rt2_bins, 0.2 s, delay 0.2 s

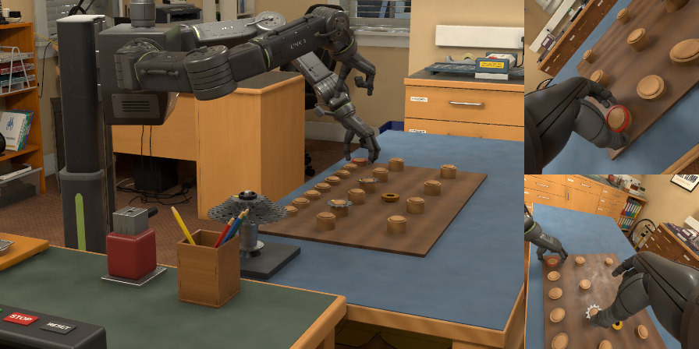R 575 -210 247, -11 27 -96, 92 39 0, 48, tips 12 -2 105, 12 80 105, 5 37 62, -8 34 55, -18 32 50. L 612 44 27, 1 0 -100, -87 50 -1, 52, tips 12 -7 104, 20 -72 105, 5 -72 105, -9 -34 55, -18 -33 50. Base. Camera 435 -2100 557, -4 97 -26, 100 4 -1

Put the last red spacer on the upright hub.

0 128 128 128 128 128 128 103 128 128 128 128 128 128 128 128 128 128 128 128 128 128 128 128 128 128 128 128 128 127 128 128 128 128 129 128 128 128 128 128 128 128 128 128 128 128 128 128
